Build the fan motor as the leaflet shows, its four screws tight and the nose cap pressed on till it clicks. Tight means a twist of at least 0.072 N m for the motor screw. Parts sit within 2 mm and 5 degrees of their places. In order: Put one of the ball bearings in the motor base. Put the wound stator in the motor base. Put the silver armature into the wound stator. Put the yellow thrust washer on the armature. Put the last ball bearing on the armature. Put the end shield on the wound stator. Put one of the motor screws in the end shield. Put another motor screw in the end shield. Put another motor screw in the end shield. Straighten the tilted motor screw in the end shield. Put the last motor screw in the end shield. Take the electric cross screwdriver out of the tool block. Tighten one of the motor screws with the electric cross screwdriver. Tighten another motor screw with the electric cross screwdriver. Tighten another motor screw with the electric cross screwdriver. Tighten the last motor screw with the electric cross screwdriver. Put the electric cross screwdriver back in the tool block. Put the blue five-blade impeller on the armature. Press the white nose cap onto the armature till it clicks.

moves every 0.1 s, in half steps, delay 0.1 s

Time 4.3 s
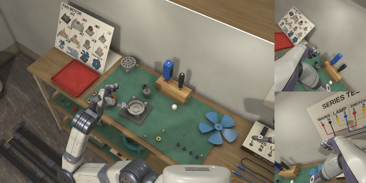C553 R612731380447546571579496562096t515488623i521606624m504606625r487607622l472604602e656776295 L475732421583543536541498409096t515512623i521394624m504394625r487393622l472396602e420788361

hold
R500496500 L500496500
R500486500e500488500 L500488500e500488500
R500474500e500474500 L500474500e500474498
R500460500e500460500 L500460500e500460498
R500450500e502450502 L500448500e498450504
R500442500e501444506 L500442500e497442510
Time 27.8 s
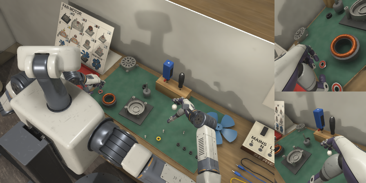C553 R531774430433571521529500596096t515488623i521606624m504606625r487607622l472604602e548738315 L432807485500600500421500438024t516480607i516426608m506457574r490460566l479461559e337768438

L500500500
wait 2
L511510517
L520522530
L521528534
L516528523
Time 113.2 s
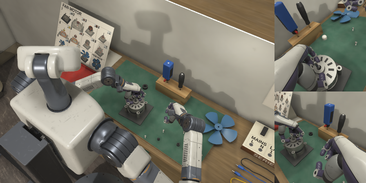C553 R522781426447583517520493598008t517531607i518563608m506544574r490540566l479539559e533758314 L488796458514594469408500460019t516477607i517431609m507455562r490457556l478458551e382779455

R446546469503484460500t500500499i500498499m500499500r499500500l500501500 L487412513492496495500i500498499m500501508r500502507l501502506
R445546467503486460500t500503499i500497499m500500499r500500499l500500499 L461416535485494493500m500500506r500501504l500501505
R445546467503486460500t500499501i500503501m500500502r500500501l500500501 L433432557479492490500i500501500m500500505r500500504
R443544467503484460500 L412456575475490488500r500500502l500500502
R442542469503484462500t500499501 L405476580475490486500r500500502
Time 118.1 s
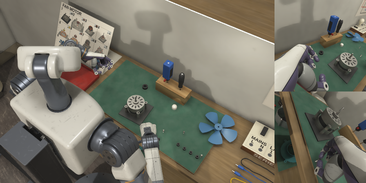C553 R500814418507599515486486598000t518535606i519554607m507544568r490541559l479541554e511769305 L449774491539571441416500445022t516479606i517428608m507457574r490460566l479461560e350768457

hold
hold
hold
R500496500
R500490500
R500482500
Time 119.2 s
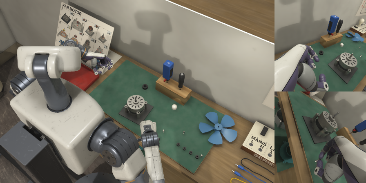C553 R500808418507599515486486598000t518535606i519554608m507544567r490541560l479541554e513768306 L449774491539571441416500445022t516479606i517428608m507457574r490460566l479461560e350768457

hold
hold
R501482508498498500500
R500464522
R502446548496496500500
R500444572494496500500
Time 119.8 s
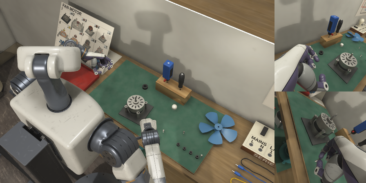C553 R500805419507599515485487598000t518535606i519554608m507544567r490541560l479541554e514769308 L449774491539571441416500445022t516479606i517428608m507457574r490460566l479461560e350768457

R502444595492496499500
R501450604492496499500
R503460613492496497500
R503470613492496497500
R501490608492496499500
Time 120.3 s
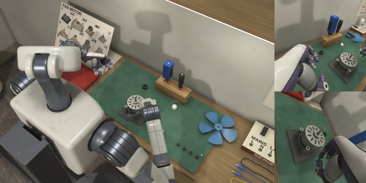C553 R501793441507599509482493598000t518535606i519554608m507544567r490541560l479541554e519777339 L449774491539571441416500445022t516479606i517428608m507457574r490460566l479461560e350768457

R502508598494496500500
R500524572496496500500
R502528546498498498500t500502500i501497498l500499500
R500524520t500503500i501496498
Rt500502500i501497498
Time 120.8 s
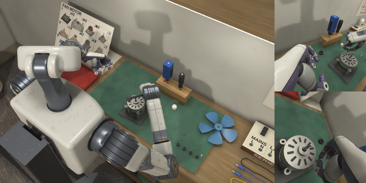C553 R501795462508600503478498598000t518535606i519554608m507544567r490541560l479541554e519777362 L449774491539571441416500445022t516479606i517428608m507457574r490460566l479461560e350768457

hold
Ri500498499
Rt500503498r500500501
hold
R500500500
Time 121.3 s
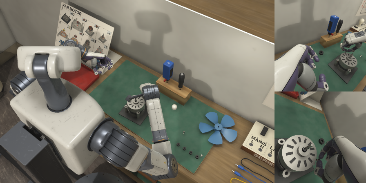C553 R501796462509600504479498598000t518534607i519553607m507544567r490541560l478540554e518777362 L449774491539571441416500445022t516479606i517428608m507457574r490460566l479461560e350768457

R500502500
R502508498
R502512496
R502512496
R500510500
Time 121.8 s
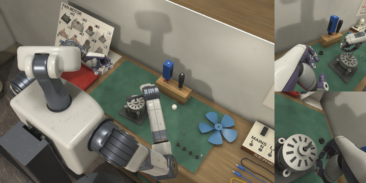C553 R501797462509600504479498598000t518534607i519553607m507544567r490541560l479540554e518778362 L449774491539571441416500445022t516479606i517428608m507457574r490460566l479461560e350768457

R500510500e492504497
R500508500e492504497
R500506500
R500504500
R500506500
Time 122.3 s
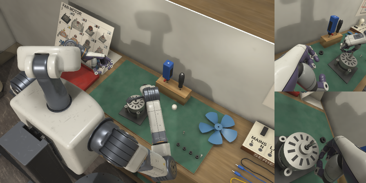C553 R501799462509600504479498598000t517534607i519553607m507544567r490541560l479540554e517778361 L448774491539571441416500445022t516479606i517428608m507457574r490460566l479461560e350768457

hold
hold
R500498500
R500490500r500500499
R500488498
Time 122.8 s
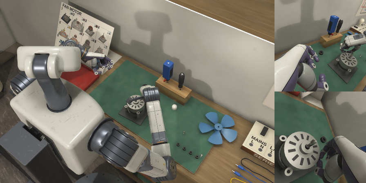C553 R501800462508600504479498598000t517535606i519554607m507544567r490541560l479540554e517778361 L449774491539571441416500445022t516479606i517428608m507457574r490460566l479461560e350768457

R500496496
R500504496
R500506498
R500506500
R500506500
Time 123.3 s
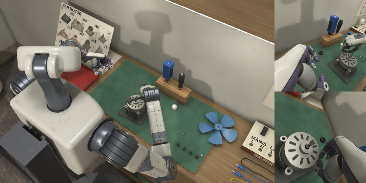C553 R501799461508600504479498598000t517535606i519554608m507544567r490541560l479540554e517778360 L449774491539571441416500445022t516479606i517428608m507457574r490460566l479461560e350768457

hold
R500504500
hold
hold
hold
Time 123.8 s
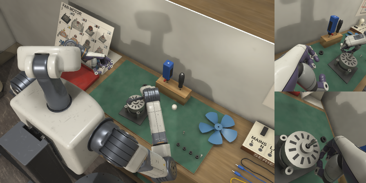C553 R502800461508600504479498598000t517535606i519554607m507544567r490541560l479540554e517778360 L449774491539571441416500445022t516479606i517428608m507457574r490460566l479461560e350768457

R498502502
R498504504
R498504504
R500504502
hold
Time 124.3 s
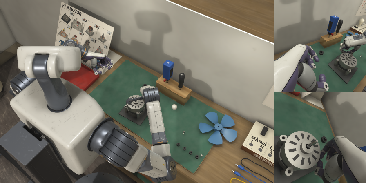C553 R501801462508600504479498598000t517535606i519554607m507544567r490541560l479540554e517778360 L449774491539571441416500445022t516479606i517428608m507457574r490460566l479461560e350768457

R500502500
hold
hold
Rt500501500i500499500
Rt500500501i500499500
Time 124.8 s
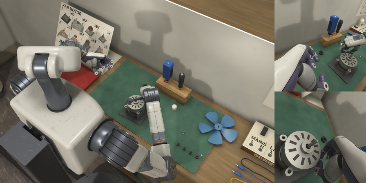C553 R501801462508600504479498598000t517535606i519554608m507544567r490541560l479540554e517779360 L449774491539571441416500445022t516479606i517428608m507457574r490460566l479461560e350768457

Rt500498500i500502500
Rt500495501i499505500
Rt500495500i499509500m500500502r500500502l500500501
Rt500498500m500499503l500500502
Rm500500505
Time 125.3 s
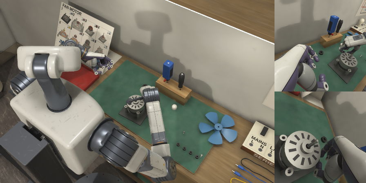C553 R501801462508600504479498598007t517530607i518560608m507544568r490541561l478540555e517779360 L449774491539571441416500445022t516479606i517428608m507457574r490460566l479461560e350768457

Rm500500504r500500502l500500502
Rm500500503
Rr500500502l500500502
R500490500r500500502
R500468500m499500501l500500502
R507458483502502500500r500500502
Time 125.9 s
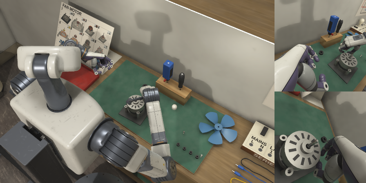C553 R501800462509600504479498598007t517531607i518563608m507543573r490541564l478540558e517778360 L449774491539571441416500445022t516479606i517428608m507457574r490460566l479461560e350768457

R518466453504510500500r500499501l501500501
R531492420506518500500r500499501l501499501
R536514399508522501500
R541530389508524501500
R541536387508524501500
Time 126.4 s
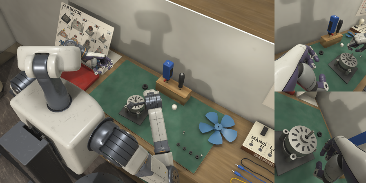C553 R506795449509599507488494599007t517531607i518563608m506543574r490540566l479539560e519778346 L449774491539571441417500445022t516479606i517428608m507457574r490460566l479461560e350768457

R541536391508522501500
R539532397506522500500e475464365
R533524410506518500500e475464390
R526516430504514500500e479466416
R518508455502510498500e488476447
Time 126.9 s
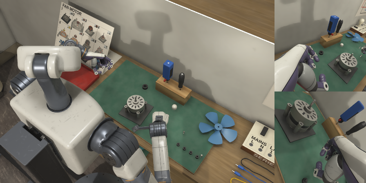C553 R516803424510599512507487599007t517531607i518563608m506543574r490540566l479539560e514772313 L449774491539571441417500445022t516479606i517428608m507457574r490460566l479461560e350768457

R510504479e494486475
R502502494500502500500e497496492
Re498500498
hold
hold
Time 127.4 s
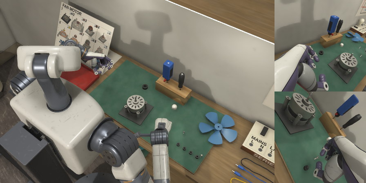C553 R518804418510599513511486598007t517531607i518563608m506543574r491540566l479539560e513768306 L449774491539571441416500445022t516479606i517428608m507457574r490460566l479461560e350768457

R507500511
R514502521
R520512528
R520522528
R518528526
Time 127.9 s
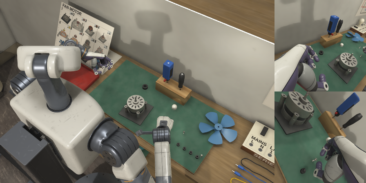C553 R521805422510599513511486598007t517531607i518563608m506543574r490540566l479539560e514770309 L449774491539571441416500445022t516479606i517428608m507457574r490460566l479461560e350768457

R516528521
R511528513
R503526506
R500522500
R500518500
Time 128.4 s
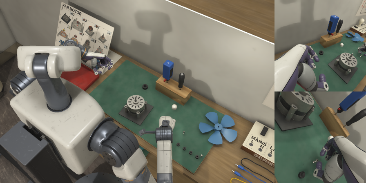C553 R524812426510599513511486598007t517531607i518563608m506543574r490540566l479539560e514772313 L449774491539571441416500445022t516479606i517428608m507457574r490460566l479461560e350768457

hold
R500506500
R500502500
hold
hold
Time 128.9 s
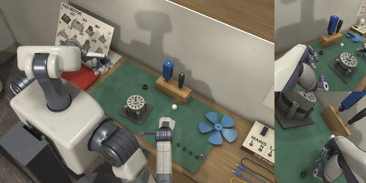C553 R524814425510599513511486598007t517531607i518563608m506543574r490540566l479539560e513772313 L449774491539571441416500445022t516479606i517428608m507457574r490460566l479461560e350768457

Rt500505500i500495500
hold
Ri500495500
Ri501495500
Rt500501500i501495500
Rt500502500i501495500
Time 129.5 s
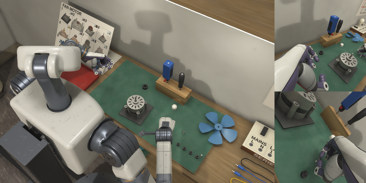C553 R524814425510599513511486598000t517536607i519557608m506543574r490540566l479539560e513772313 L449774491539571441416500445022t516479606i517428608m507457574r490460566l479461560e350768457

Rt500499499i500499499
Rt500502497i500497497m500500498r500500498l500500498
Rm501500497r500500497l501500497
Rt501504498i501496499
Rm500500497r500500497l501500497
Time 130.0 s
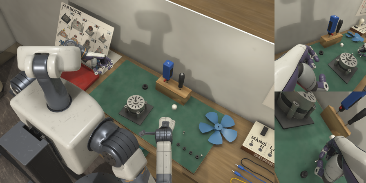C553 R524814425510599513511486598000t517535606i519555607m506543572r491540564l479539558e513772313 L449774491539571441416500445022t516479606i517428608m507457574r490460566l479461560e350768457

Rm500500497r500500497
Rm500500497l500500498
Rm500500497r499500497l500500498
hold
Rm500500497r500501498l500501498
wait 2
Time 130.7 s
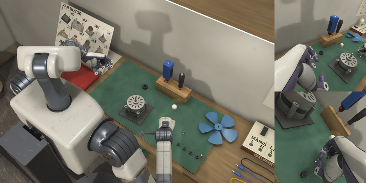C553 R524814426510599513511486598000t518535606i520554608m506543566r490540559l479540553e513772313 L448774491539571441416500445022t516479606i517428608m507457574r490460566l479461560e350768457

Rm500501499r499501499l500501499
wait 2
R500496500
R500490500
R500484500
R500478500
R500476500
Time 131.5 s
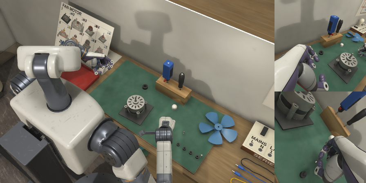C553 R524812425510599513511486598000t518535606i520554608m506544564r490541558l478541552e514772313 L449774491539571441416500445022t516479606i517428608m507457574r490460566l479461560e350768457

R500476500
R500484500
hold
hold
hold
